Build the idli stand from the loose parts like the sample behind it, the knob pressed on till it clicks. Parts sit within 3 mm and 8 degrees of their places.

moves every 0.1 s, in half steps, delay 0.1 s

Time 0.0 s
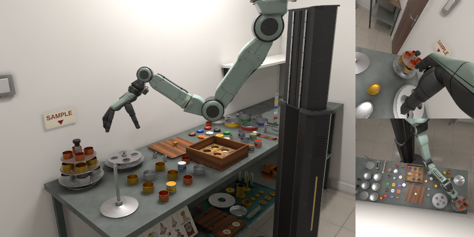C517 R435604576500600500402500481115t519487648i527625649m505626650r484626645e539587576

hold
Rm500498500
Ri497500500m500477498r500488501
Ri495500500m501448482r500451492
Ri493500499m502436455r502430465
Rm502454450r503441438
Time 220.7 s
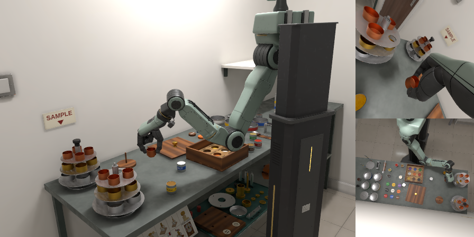C517 R467624551503598521400501509022t520528649i520583650m508554576r487551567e559621570

R430482418498488501500
R430484418500488503500
R431486417498488504500
R432492421497490502500
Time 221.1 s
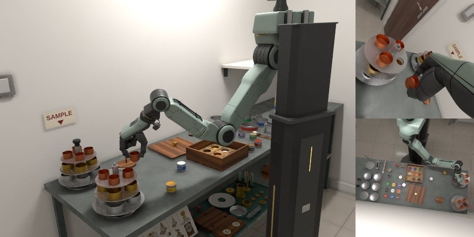C517 R452621532501598522400501500022t520528649i520583650m508554576r487551567e547610560

R438498429497492502500
R456510448498494504500
R473518468500496503500
R487514487
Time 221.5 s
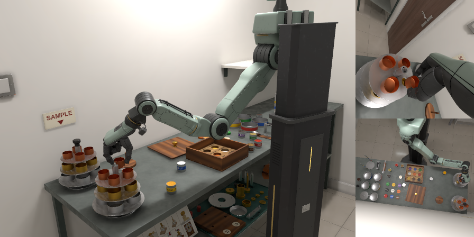C517 R440621519499598522400501494022t520528649i520583650m508554576r487551567e538600552

R496506498497498502500
hold
hold
hold
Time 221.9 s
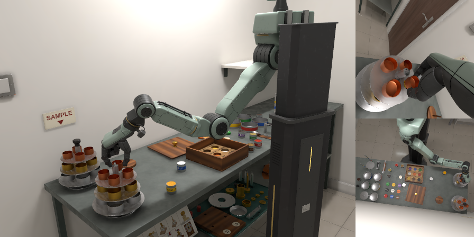C517 R439622517498598521400500493022t520528649i520583650m508554576r487551567e538599552

hold
R501504502
R500508503501500502500
R498512501
R500514500
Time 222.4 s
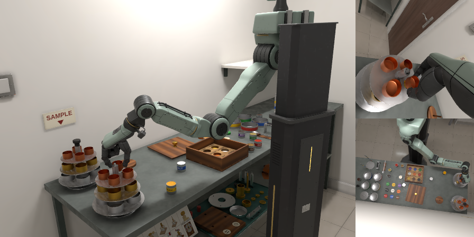C517 R439623518498598521400499493022t520528649i520583650m508554576r487551567e539600552

R502510499
R503506500
R503504500
R503502500
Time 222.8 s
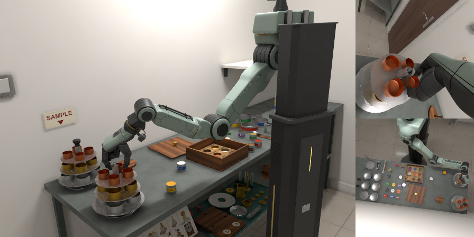C517 R439626518498598521400499493022t520528649i520583650m508554576r487551567e539601552

hold
hold
hold
R503500500
hold
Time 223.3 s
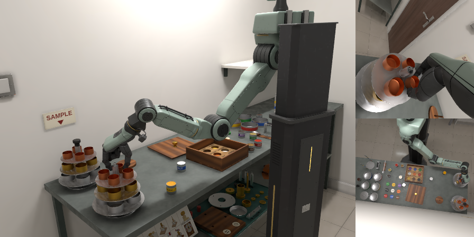C517 R439626518498598521400499493022t520528649i520583650m508554576r487551567e540601552

R503500500
R503498500
hold
hold
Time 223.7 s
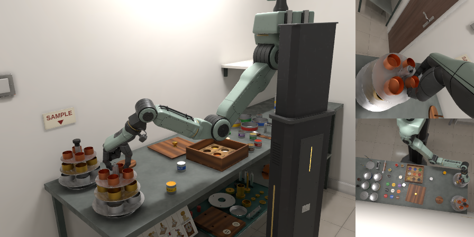C517 R440626518498598521400499493022t520528649i520583650m508554576r487551567e540601552

hold
Rt500505499i501495499
R501500502499500498500t499500500i500499500
Rt500499500i500501500
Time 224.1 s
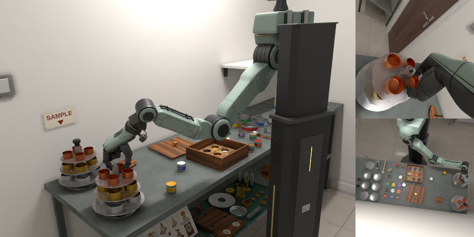C517 R440626518498598521400499493022t520528649i520583650m508554576r487551567e540601552

R500498500t500499500
R500496500t500499500i500501500
R500488500t500499500i500501500
R500460500500502500500t500495500i500505500m500500501r500500501
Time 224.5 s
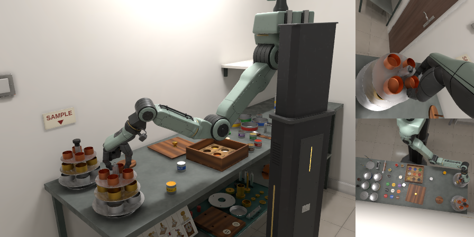C517 R440625518498598521400500493025t520526649i520585650m508554576r487551567e540601552

R500426500498504501500t500493500i500507500m500499506r500498506
R500390500498506501500t500495500m500500507
R502370506499510498500m500500507r500499506
R508380537499512498500m500500507r500499506
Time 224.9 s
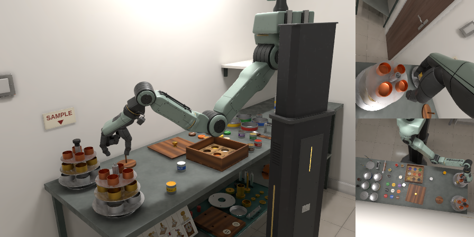C517 R440607518498598520400499497034t519520649i520592650m508554582r487549573e536596550

R517410575499514498500m500499506r500499506
R527460611499514498500
R534504633499514498500m500499502
R535524642499516498500
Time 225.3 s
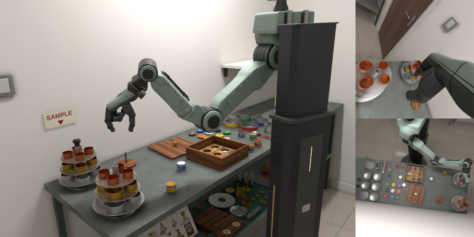C517 R444592536500598518400499507034t519520649i520592650m508553588r487548579e531592553

R537526640499516498500
R540526641500516497500
R541526642502516499500
R540526641500518500500
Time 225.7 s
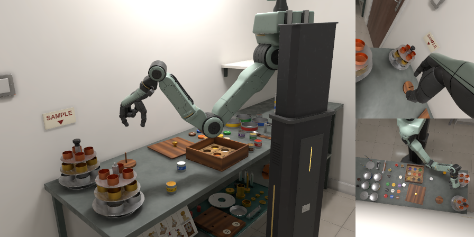C517 R453597566502599516402499519033t519520649i520592650m508552589r487548579e535604569

R543528641499518498500
R545526642499518498500
R547526640499520498500
R549526636500520500500
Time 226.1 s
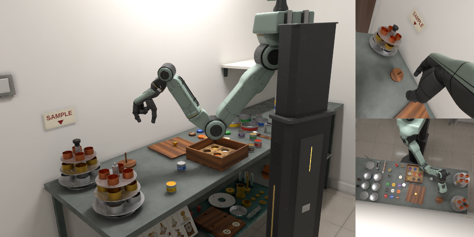C517 R462602597504599514405499532033t519520649i520592650m508552589r487548579e541612585

R552524634500520500500
R554524633500520500500
R556524633500520500500
R561524629498520501500
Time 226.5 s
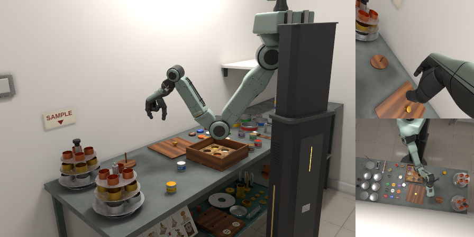C517 R473608627505599512411499546033t519520649i520592650m508552589r487548579e550618599

R564526627498522501500
R567524627498522501500
R570524625500520500500
R574524623500520500500
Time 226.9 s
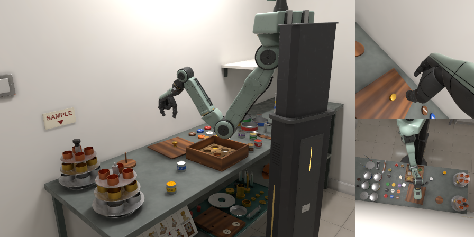C517 R488613655506599509419500559033t519520649i520592650m508552589r487548579e560621611

R577526620498522501500
R580524618498522501500
R583524615501522502500
R588524612501522502500
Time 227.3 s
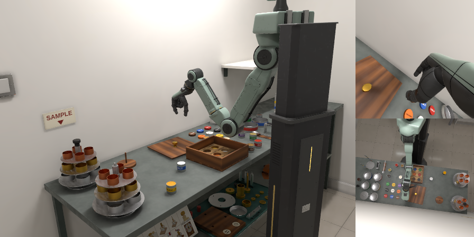C517 R505619682506600506430500571033t519520649i520592650m508552589r487548579e569623620

R591524609498522501500
R593524608498520501500
R596526606501520502500
R599526603501520502500
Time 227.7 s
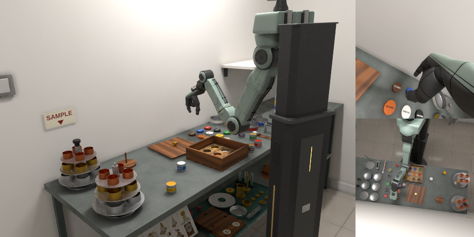C517 R526624706505600503442501582033t519520649i520592650m508552589r487548579e578623628

R602524601501520502500
R605522598501520502500
R606522595501520502500
R609524593501520502500
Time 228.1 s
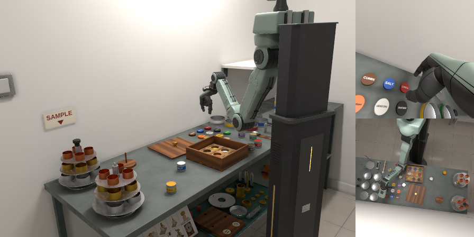C517 R549630728504600502455500590033t519520649i520592650m508552589r487548579e587622636

R609524590500518500500
R611522589500518500500
R612522588503518500500
R616524585503516500500
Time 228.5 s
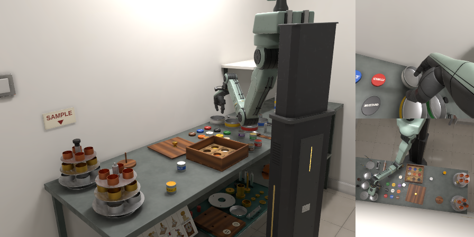C517 R573635748503600500469501595033t519520649i520592650m508552589r487548579e596618645

R616522583501516502500
R616522583501516502500
R615522581503514500500
R607520574503512500500
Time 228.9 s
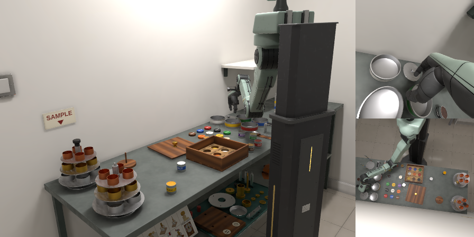C517 R599641767501600499480501598033t519520649i520592650m508552589r487548579e606611655

R601518569503512500500
R589516560503510500500
R573514550502508499500
R564512544503506498500
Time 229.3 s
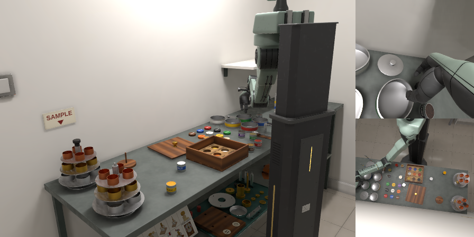C517 R621645781499600499488501599033t519520649i520592650m508552589r487548579e616599666

R560514542503506498500
R546522533502506499500
R532530526
R519528518503502500500
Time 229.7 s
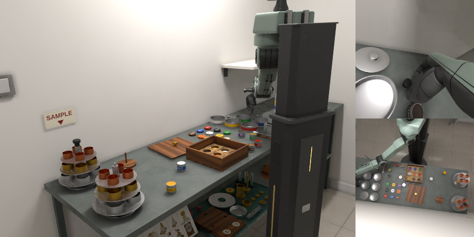C517 R633649788500600499493501600033t519520649i520592650m508552589r487548579e623587674

R506514511
hold
hold
hold
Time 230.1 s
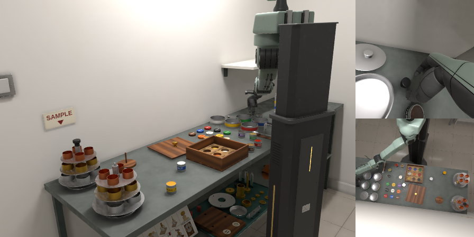C517 R635652790500600500493500600033t519520649i520592650m508552589r487548579e624581678

R499500498
hold
hold
hold
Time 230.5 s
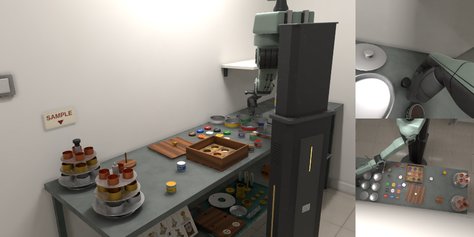C517 R635652790500600500493500600033t519520649i520592650m508552589r487548579e624582677

hold
R493508500t500502500i500499500
R489516499t500505500i500495500
R486516498t500505500
R486514498t500505500i500495500
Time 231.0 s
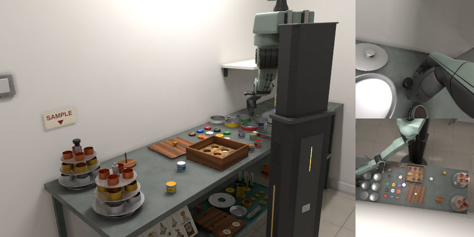C517 R634655790500600500493500600029t519523649i520589650m508552589r487548579e624582677

R492510499t500504500i500495500
R494508499t500504500i500495500
R497506500t500504500i500495500
Rt500504500i501495500
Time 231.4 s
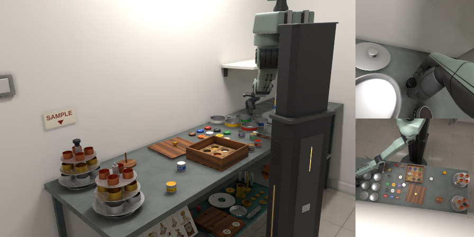C517 R632657790500600500493500600021t520528649i520584650m508552589r487548579e623583677

Rt500504500i501495500
R500500500t500505500i501495500
Rt500501500i500499500
Rt500505499i500495499m500500499r500500499
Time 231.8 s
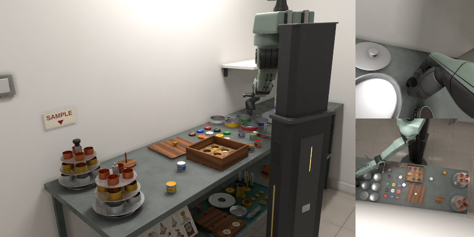C517 R632657790500600500493500600016t520531649i521580650m508552589r487548579e622582677

Rt501511497i501489497m500500496r500500497
Rt501515496i502485496r500500496
R500496500m500500496
R500476500t501515496i502484495m500500496r500500497
R500458497i502484496m500500496r500500497
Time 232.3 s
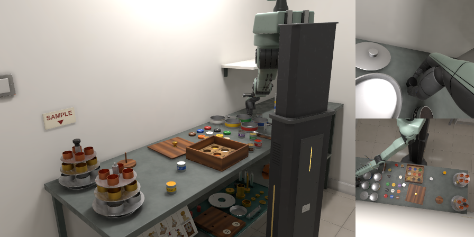C517 R632657790500600500493500600014t520533648i521579650m508552585r487548576e622583677

R497456487502502499500m500500496r500500497
R496466475503504500500m500500496r500501497
R494472472506506501500m500500496r500501497
R497472472506506501500
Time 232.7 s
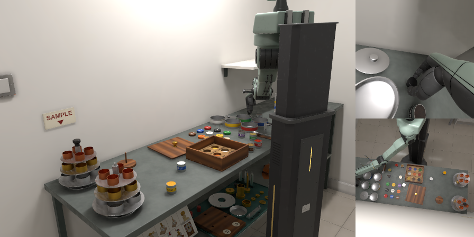C517 R631648787500600502495498600014t520532648i520578650m508553580r487549572e621591672

R497472472503504500500m500501498r500501497
R495472471504504499500
R488478464510508500500
R480482455513514500500m500501499r500502499
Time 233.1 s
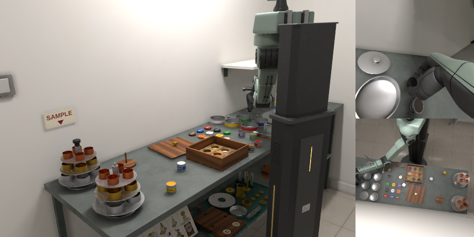C517 R631642781500600506499494600014t520532648i520578650m508553577r487550568e620601664

R477484450513516500500
R477484450514514499500
R458482442512508499500
R427480425504498499500
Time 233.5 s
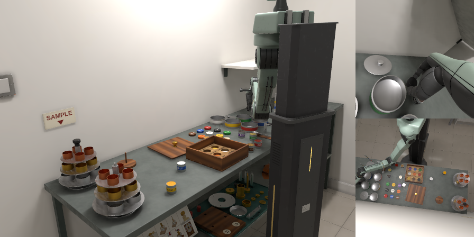C517 R626638771502598517509482598015t520532648i520578650m508554576r487552567e615614651

R403478416497488500500
R390480415494480499500
R384482420493476500500
R382484421490472500500
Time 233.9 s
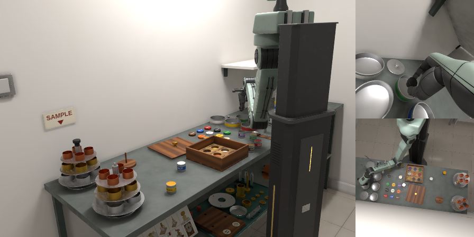C517 R607633754501598519503481598015t519532648i520578650m508554576r487552567e607623637

R382484424488470501500
R379486424488468501500
R379484424490466500500
R379484424489466499500
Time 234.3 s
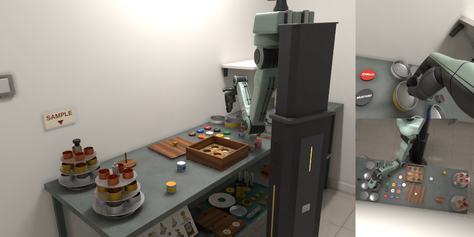C517 R581629736498599513482487597015t519532648i520578650m508554576r487552567e600626630

R378484422489468499500
R378484422490468497500
R379484421490470497500
R379484421492472499500
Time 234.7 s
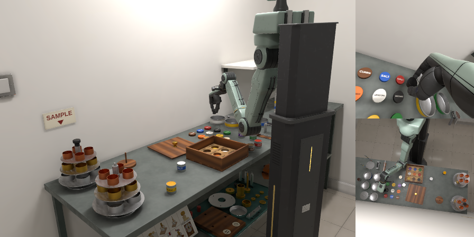C517 R555626719498600506459494591015t519532648i520578650m508554576r487552567e593626628

R381486417493474498500
R385488412493476498500
R390490405494478499500
R395492402496476501500
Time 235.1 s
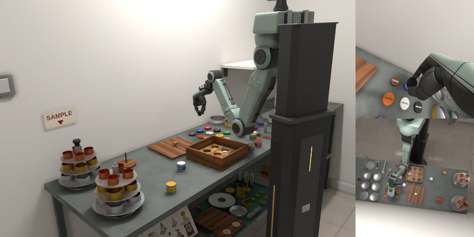C517 R530623700500600502442499582015t519532648i520578650m508554576r487552567e583626625

R398494397498472501500
R403496393498466501500
R408498389498464501500
R409500388498462501500
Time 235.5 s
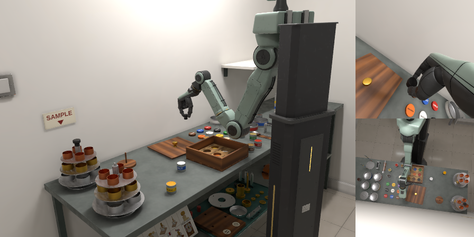C517 R508621677501600501427500568015t519532648i520578650m508554576r487552567e576626619

R411500384498464501500
R417496382498466501500
R424494377498470501500
R428490373498476501500
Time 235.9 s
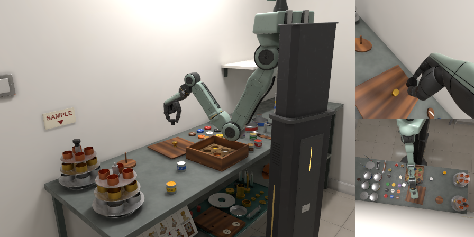C517 R489621652501600501411500546015t519532648i520578650m508554576r487552567e569625611

R433488373498478501500
R440486369498476501500
R446484367497472502500
R450480365497470502500
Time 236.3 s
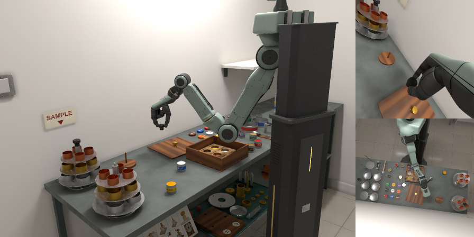C517 R475618624501600501405500530015t519532648i520578650m508554576r487552567e561624603

R452480365498470501500
R455480366498468501500
R455480366497468500500
R455480366497468500500
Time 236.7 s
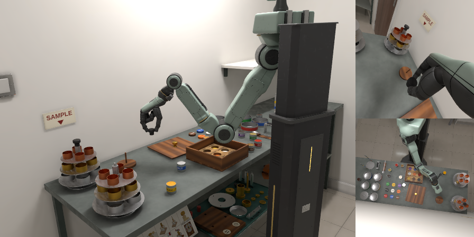C517 R465614594500600501400500507015t519532648i520578650m508554576r487552567e553620593

R454480364498468501500
R454480364498470501500
R456482363498472501500
R458486363498476501500
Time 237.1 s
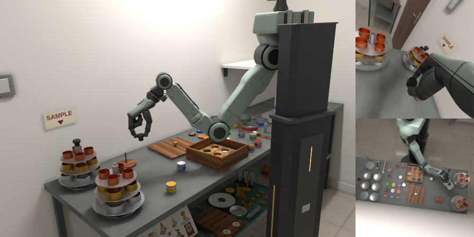C517 R455610564501600501401501484015t519532648i520578650m508554576r487552567e544613582

R458488363498490501500
R461492366498514501500
R465496368500534503500
R467498374500544503500
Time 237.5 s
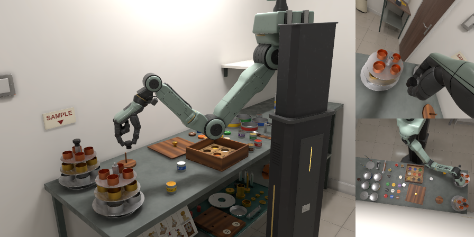C517 R446608534502600501402502479015t519532648i520578650m508554576r487552567e537605567

R472500388498540504500
R476502410498530504500
R485502441500520503500
R492500473
